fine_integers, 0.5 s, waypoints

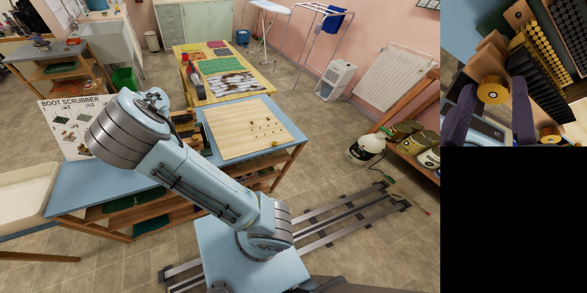R 521 230 146, 0 0 -100, 88 -48 0, 39. Base. Head -19 52. Camera 12 160 665, 59 -20 -78, -32 -95 0
52066,23022,14594,-26990,-16065,29,3917,0,0,0,-3284,9006

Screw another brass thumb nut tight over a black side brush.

51911,25157,14656,-13600,-28332,13,3917,1,14,0,-3290,9003
